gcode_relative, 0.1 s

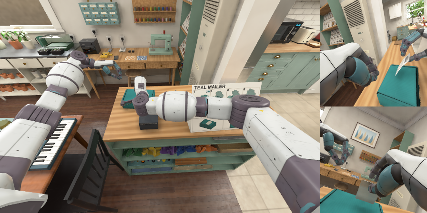R 752 214 192, 72 26 -65, 67 -2 74, 16, tips 21 39 154, 33 76 155, 9 75 155. L 830 378 201, -2 -51 -86, -64 66 -38, 0, tips 21 -54 151, 32 -62 154, 7 -61 153. Base. Head 6 46. Camera 122 9 660, 69 7 -72, 10 -99 0

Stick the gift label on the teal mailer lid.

T1 G91 G1 X8.4 Y1.4 Z-3.3 A0.1 B0.2 C-0.1 S16.5
